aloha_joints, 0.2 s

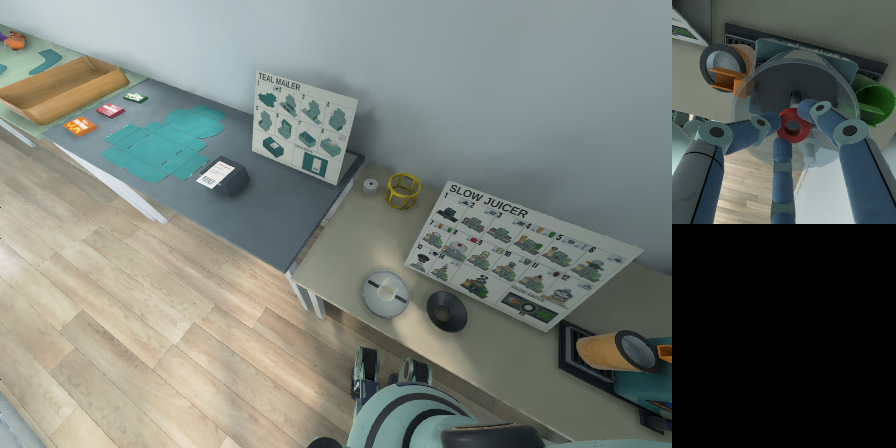R joints 73 35 66 14 81 47, 195 -542 1044, 6 10 -99, -54 -83 -12, 22, tips 0 -12 146, 22 9 153, -19 9 150. Torso joints 228. Base. Camera 42 226 1462, 52 12 -85, 23 -97 0
[1.272, 0.616, 1.145, 0.251, 1.418, 0.820, 0.16, 0.000, -0.012, 0.146, 0.022, 0.009, 0.153, -0.019, 0.009, 0.150, 0.228, 0.000, 0.000, 0.000]

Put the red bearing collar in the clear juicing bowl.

[1.260, 0.601, 1.210, 0.227, 1.340, 0.833, 0.05, 0.000, -0.012, 0.146, 0.015, 0.008, 0.150, -0.012, 0.009, 0.148, 0.228, 0.000, 0.000, 0.000]
